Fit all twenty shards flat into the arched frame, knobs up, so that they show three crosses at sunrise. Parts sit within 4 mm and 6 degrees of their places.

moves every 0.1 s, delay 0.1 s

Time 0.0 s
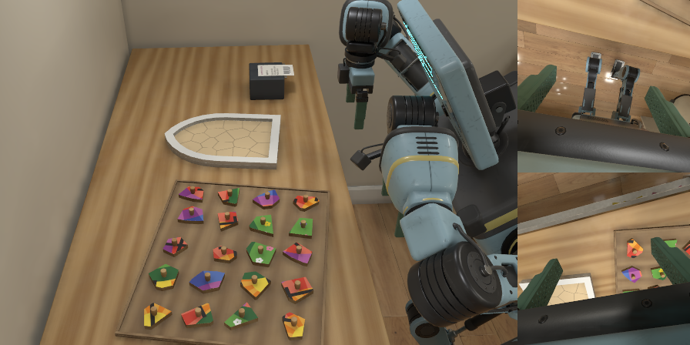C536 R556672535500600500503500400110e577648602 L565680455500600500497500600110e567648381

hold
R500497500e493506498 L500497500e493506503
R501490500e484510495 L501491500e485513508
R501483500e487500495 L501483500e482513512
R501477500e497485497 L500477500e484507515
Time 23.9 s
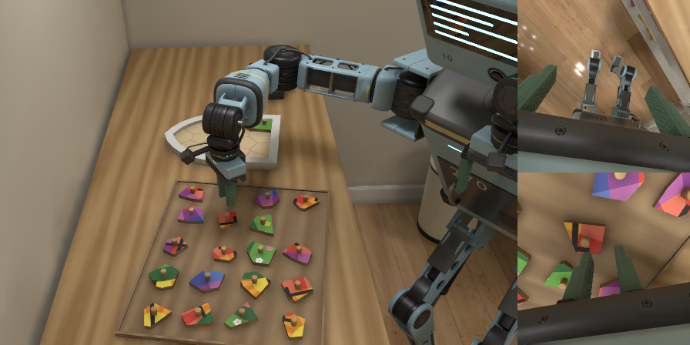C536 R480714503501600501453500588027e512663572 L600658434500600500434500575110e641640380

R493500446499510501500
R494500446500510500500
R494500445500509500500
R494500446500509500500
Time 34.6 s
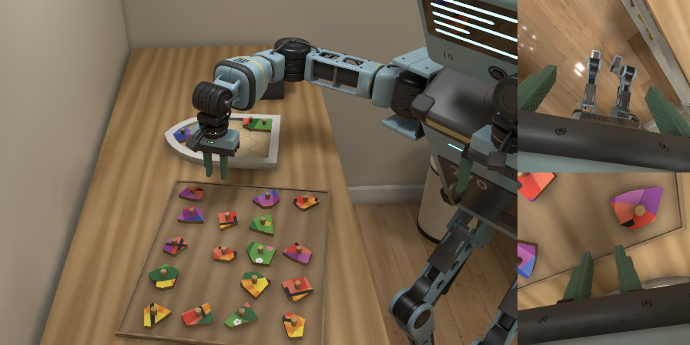C536 R476714527500600501404500529027e519664587 L600658434500600500434500575110e641639380

R524500450e486494471
R524499450499499500500
R524500450
R523500451
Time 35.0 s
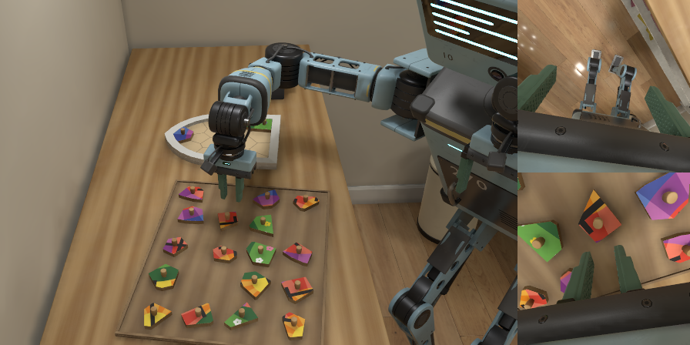C536 R486714505500600500404500529027e513662574 L600658434500600500434500575110e641639380

R523500451
R523500453
R520502458
R516505466e496499468
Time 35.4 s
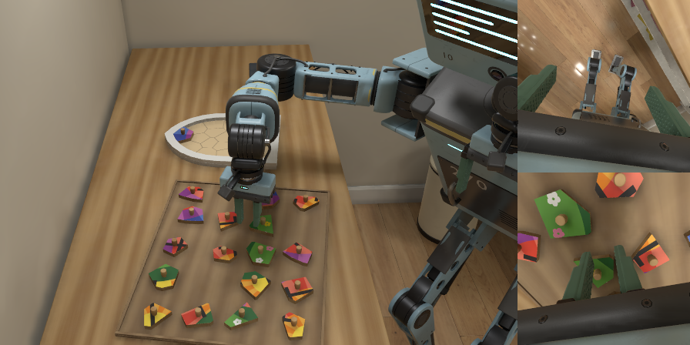C536 R496714484500600500404500529027e509662557 L600658434500600500434500575110e641639380

R511507475e498500476
R507506485e499502485
R504505493e500499494
Re500500499
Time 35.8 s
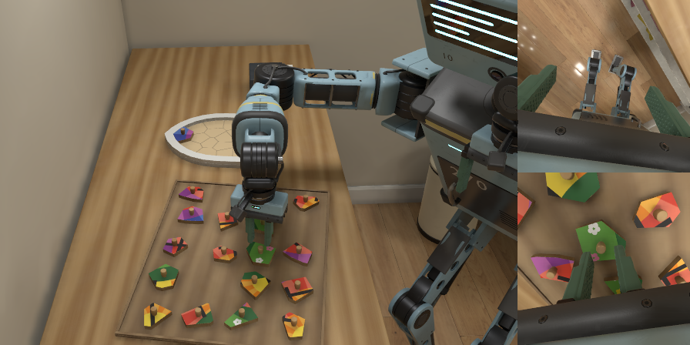C536 R500717474500600500404500529027e509662550 L600658434500600500434500575110e641639380

R500500499
hold
hold
hold
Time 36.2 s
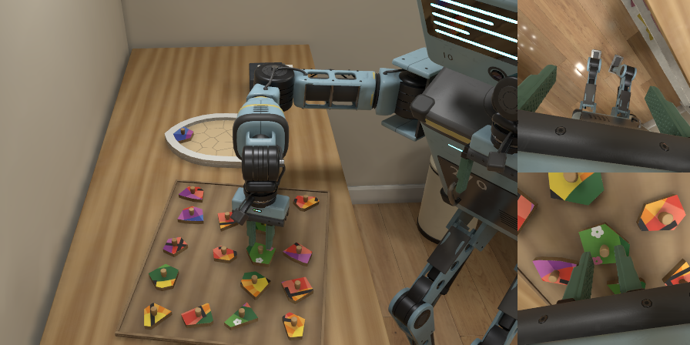C536 R500717474500600500404500529027e509662550 L600658434500600500434500575110e641639380

R500504501
R499509501
R499511501
R500509501
R500507500
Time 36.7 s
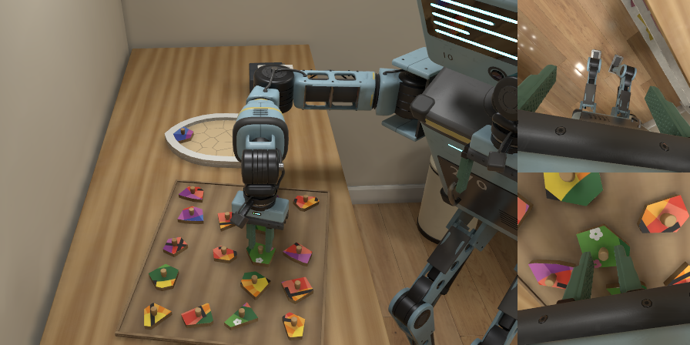C536 R500720474500600500404500529027e508664550 L600658434500600500434500575110e641639380

R500504500
hold
R500500500
R500500500500500500480
hold
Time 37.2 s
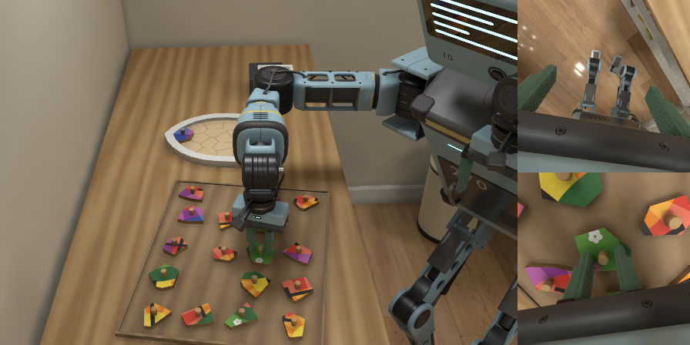C536 R500722474500600500404500529027e508665550 L600658434500600500434500575110e641639380

hold
hold
hold
hold
R500490500500500500496
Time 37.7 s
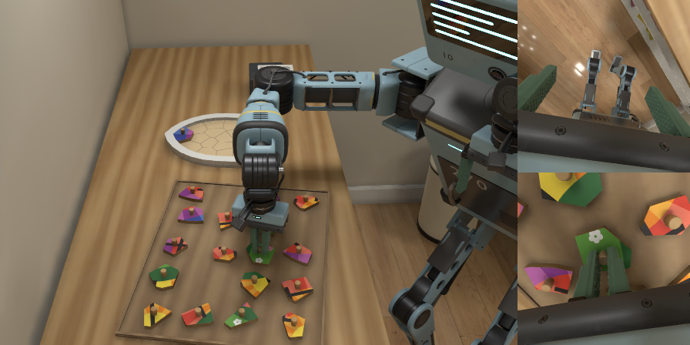C536 R500722474500600500404500529011e508665550 L600658434500600500434500575110e641639380

R500480501
R500476505500499500500
R500479512501498500500
R500484524500497500500
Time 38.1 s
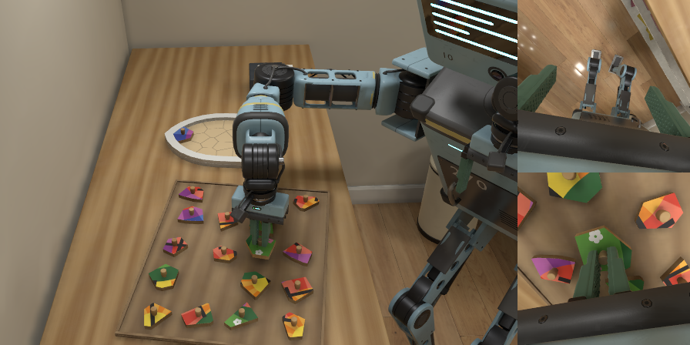C536 R500714476500600500404500527011e509661553 L600658434500600500434500575110e641639380

R500491536500497500500
R499496545500497499500
R499499550
R500500552501498500500
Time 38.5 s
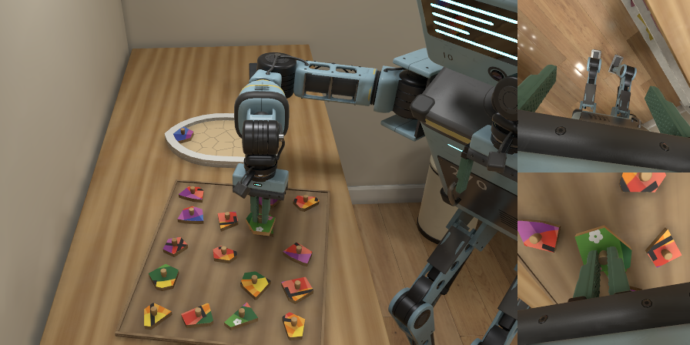C536 R500711492500600499403500523011e512662571 L600658434500600500434500575110e641639380

R500500552501497500500
R500500552500497500500
R500501552500497499500
R500500552500497499500
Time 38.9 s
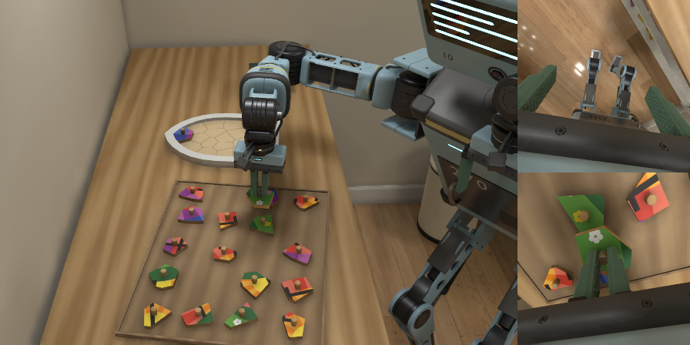C536 R500711515499600499402500519011e521664591 L600658434500600500434500575110e641639380

R500500552501497500500
R500500552501497500500
R499500552500497500500
R499500552500497500500e535506532 Le500500500
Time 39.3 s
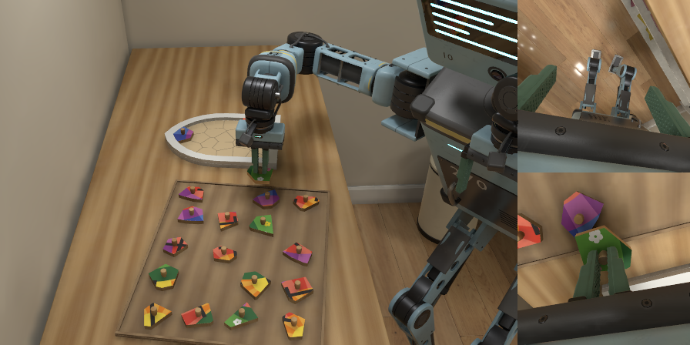C536 R501711538500600500401500515011e535665608 L600658434500600500434500575110e641639380

R500500552500497500500e535508529
R500500552501497500500
R500501552501497500500
R500501552500497500500
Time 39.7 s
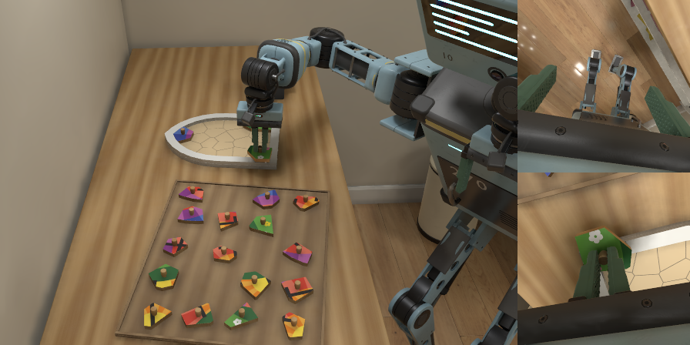C536 R501711560500600500400500510011e551668620 L600658434500600500434500575110e641639380

R499500551500498500500e533506517
R499499549501498500500e527507512
R500500544501497500500
R500504534501497500500
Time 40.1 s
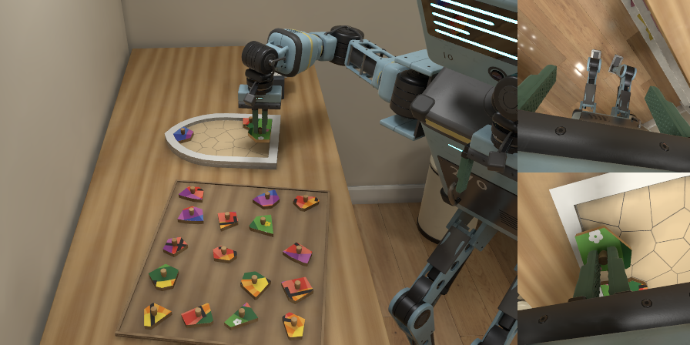C536 R501711582500600500400500506011e564670625 L600658434500600500434500575110e641639380

R500508524500498500500
R500513513500499500500
R500515505500499500500
R500510502
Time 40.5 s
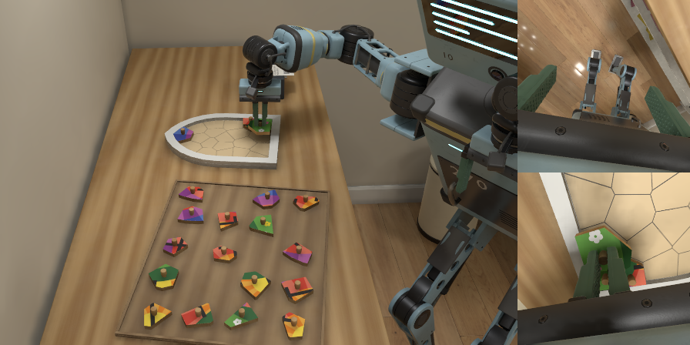C536 R501715591500600500400500503011e568670627 L600658434500600500434500575110e641639380

hold
hold
hold
R499500499
R499501499
